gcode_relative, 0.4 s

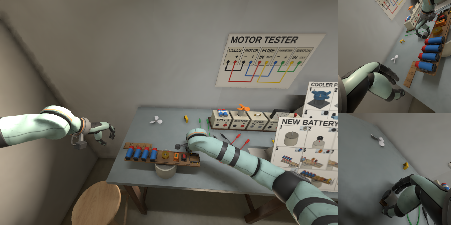R 532 -59 846, 0 0 -100, 100 1 0, 44, tips 13 11 105, 18 67 105, 3 67 105. L 435 288 991, 0 0 -100, -91 42 0, 22, tips 13 -22 104, 17 -56 106, 4 -56 105. Base. Camera 139 9 1397, 77 7 -64, 8 -100 -1

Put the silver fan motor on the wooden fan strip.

T1 G91 G1 X-0.9 Y-0.5 Z-1.4 A0.0 B0.0 C0.0 S8.2
T1 M100 (thumb) -0.1 17.5 0.2
T1 M100 (index) 0.0 -16.8 0.1
T1 M100 (middle) 0.0 -16.8 0.1
T2 G91 G1 X0.0 Y0.0 Z0.0 A0.0 B0.0 C0.0 S21.8
